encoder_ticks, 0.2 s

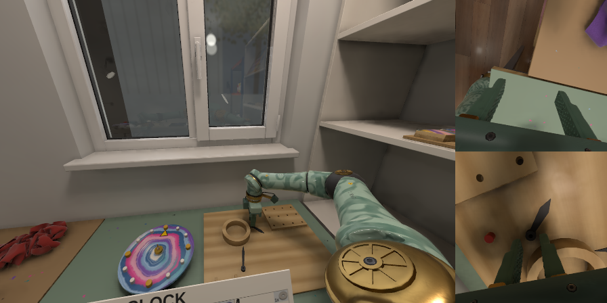R joints 62 81 -68 88 -120 86 119, 431 -544 43, 0 0 -100, -68 74 0, 25. L joints 92 44 -72 79 124 -124 -52, 585 306 182, 0 0 -100, 78 -63 -1, 70. Torso joints 260. Base. Camera 161 -70 575, 62 -70 -35, -75 -66 0
2753,2971,1270,3048,681,3028,3399,25,3091,2545,1226,2945,3463,635,1454,70,260,0,0,2048

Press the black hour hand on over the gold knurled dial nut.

2754,2970,1270,3048,680,3029,3400,25,3091,2545,1226,2945,3463,635,1454,70,260,0,0,2048
